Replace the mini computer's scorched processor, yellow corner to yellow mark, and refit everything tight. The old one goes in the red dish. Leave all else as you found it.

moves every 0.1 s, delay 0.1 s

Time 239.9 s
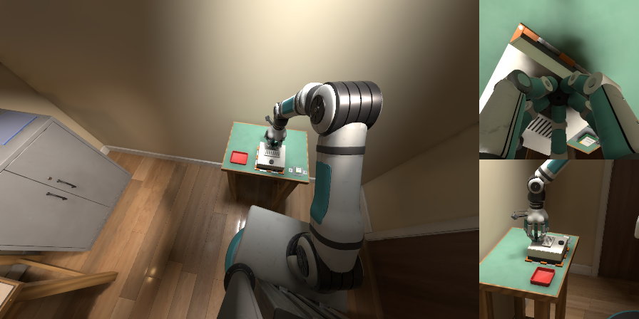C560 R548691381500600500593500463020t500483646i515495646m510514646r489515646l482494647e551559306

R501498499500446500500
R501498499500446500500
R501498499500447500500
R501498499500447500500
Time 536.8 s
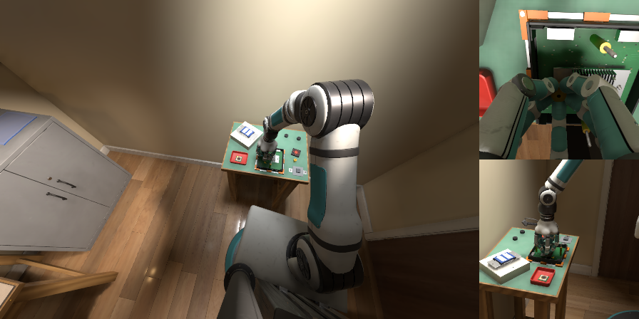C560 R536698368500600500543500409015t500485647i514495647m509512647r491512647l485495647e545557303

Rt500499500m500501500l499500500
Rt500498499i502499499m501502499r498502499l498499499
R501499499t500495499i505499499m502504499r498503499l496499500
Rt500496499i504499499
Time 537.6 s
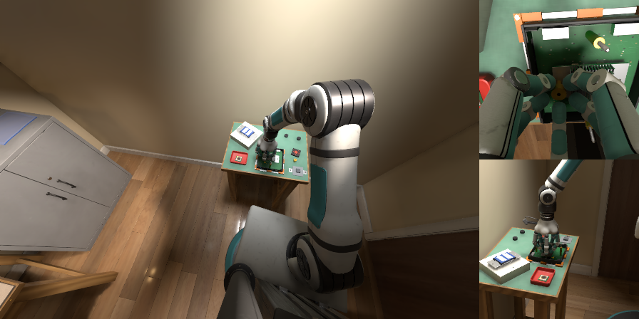C560 R536698368500600499542500409024t500480646i519494647m512516646r488516646l481494646e545557303

R500499499501454500500
R500499499500449500500
R501499499500447500500
R501499499500447500500
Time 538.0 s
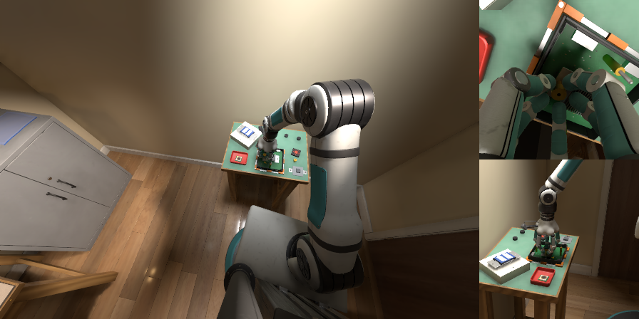C560 R536698368500600500587500451024t500480647i519494647m512516646r488516646l481494647e545557303

R501499499500447500500
R500499499500447500500
R501499499500447500500
R501498499500447500500
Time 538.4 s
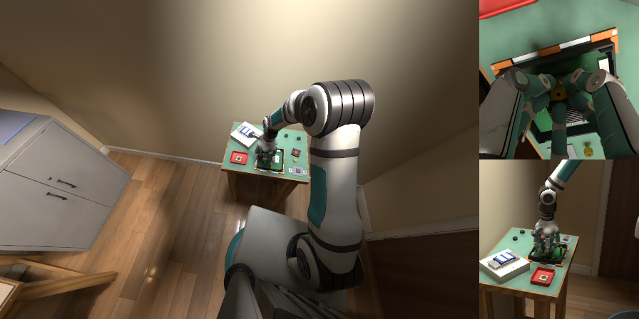C560 R536698368500600500596500527024t500480647i519494647m512516646r488516646l481494647e545557303

R501498499500447500500
R500499499500447500500
R500500498500447500500
R500501499500451500500
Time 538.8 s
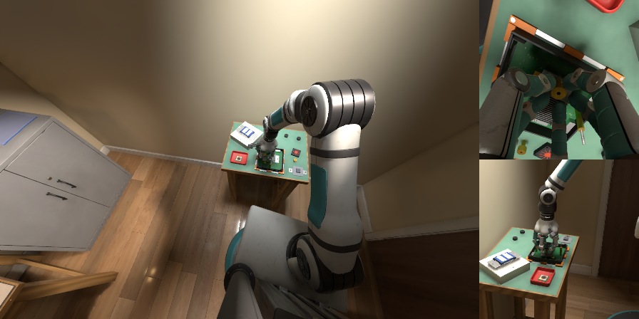C560 R536698368500600500550500587024t500480647i519494647m512516646r488516646l481494647e545557303

R501501499500460500500
R501501499500473500500t500503500i497501500m499499500r501498500l502501500
R501500499500487500500t500505500i495501500m497497500r503496500l505502500
Rt500505500
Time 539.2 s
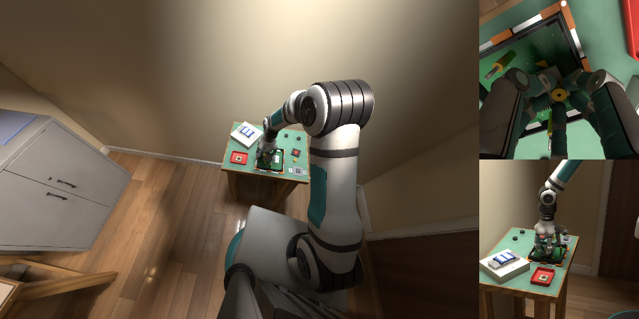C560 R536698368500600500494500600024t500480647i519494647m512516646r488516646l481494647e545557304

Rt500505500i495502500m497497500r503496500l505502500
R500499499500504500500t500500499i499500500m498497501r503496500l505502500
R500499499500515500500t500499499m498496500r503496500l503501500
R501499499500528500500t500503498i495502497m499498498r502498498l504501498
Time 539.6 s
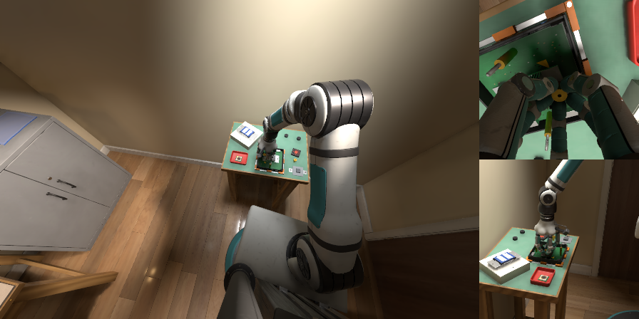C560 R536698368500600500491500600016t500484647i516495648m509513646r491512647l485495647e545557304

R501499499500541500500t500508497i490504495m496495495r504494495l508501495
R500499498500549500500t500511496i486506493m493492494r506491493l512502493
R500499499500552500500i486506492m493491494r506490493l513502492
R501499499501553500500r506489493
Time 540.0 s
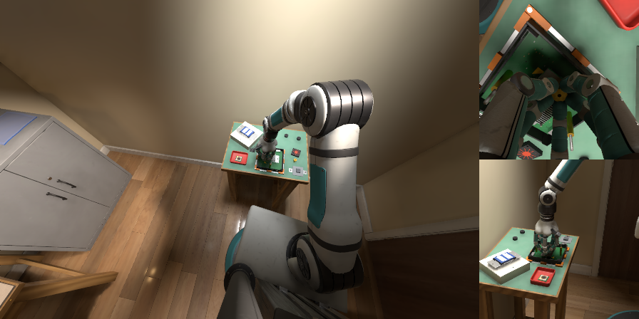C560 R536698368500600500545500589013t500486646i514495647m509512646r492512646l486496647e545557304

R501499500501553500500m494491494
R501499500500553500500
R501499499500553500500
R501498499501553500500
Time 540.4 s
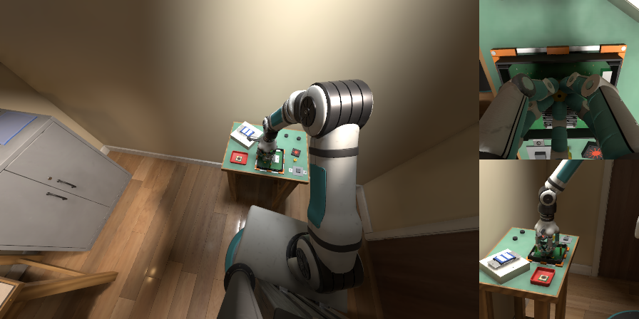C560 R536699368500600500595500532013t500486647i514495647m508512646r492511646l487496646e545557304

R501498499501553500500
R501499499500553500500
R501499499500553500500
R501498499500553500500t500508496i489504494m495492495r505491494l512503494
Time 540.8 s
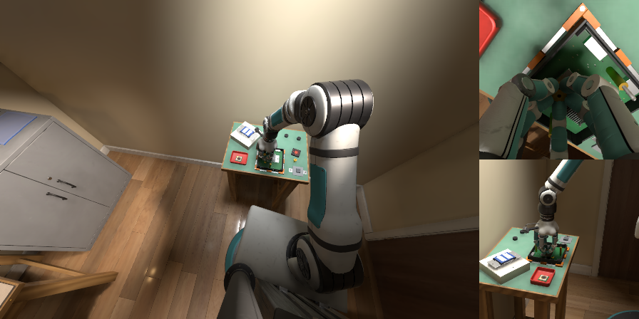C560 R536699368500600500594500465013t500486647i514495647m508512646r492511646l486496646e545557304

R501498499500546500500t500504498i495502497m498496497r502496497l505501497
R501499499500535500500t500499500i501500500m501500500r501500500l500500499
R501498498500521500500r500501500l500499500
R501496498500509500500t500499500i501500500m500501500l500499500
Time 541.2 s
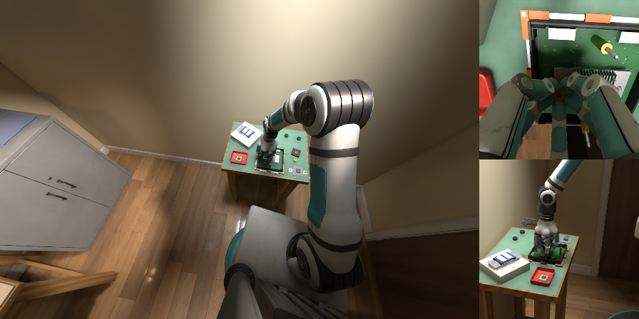C560 R536699368500600500544500410014t500485647i515495647m509513646r491512646l485496647e545557304

Rt500499500i501500500m500501500r499500500l500499500
Rt500499500i502499500m501502500r499501500l499500500
R500498499t500496499i504499500m502503500r497503500l496499499
Rm502502500
